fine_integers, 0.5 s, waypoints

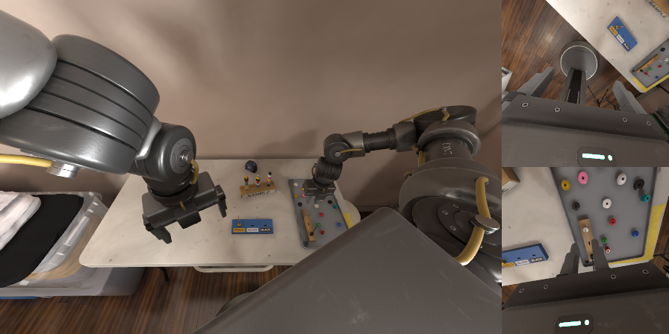R 343 -458 140, 0 0 -100, -45 -89 0, 24. L 317 -10 430, 0 0 -100, 0 -100 0, 110. Base. Camera 121 -38 779, 60 -32 -73, -47 -88 0
34334,-45843,13966,30539,-7339,10,2395,31700,-976,42995,31413,12,-5,11000,0,0,0

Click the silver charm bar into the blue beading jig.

34213,-45850,4949,30537,-7311,11,2395,31681,-1002,42999,31413,5,0,11000,1,0,-4
